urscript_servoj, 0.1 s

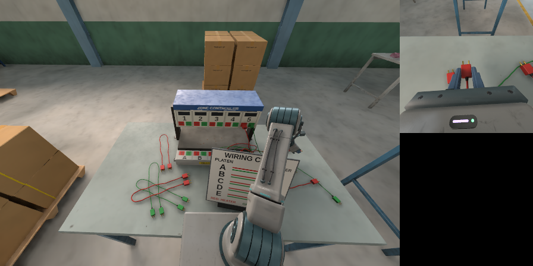R joints 22 60 -16 84 -75 29 124, 563 -485 66, 4 -77 -64, -100 -7 3, 24. Torso joints 601. Base. Camera 6 150 765, 71 1 -70, 1 -100 0
servoj([0.3886, 1.0437, -0.2732, 1.4726, -1.3097, 0.5129, 2.1575])
rq_move(200)
set_torso([0.601])
set_base([0.000, 0.000, 0.0000])

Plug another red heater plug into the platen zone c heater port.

servoj([0.3927, 0.9638, -0.2241, 1.5239, -1.2775, 0.5692, 1.9202])
rq_move(255)
set_base([0.000, 0.000, 0.0005])
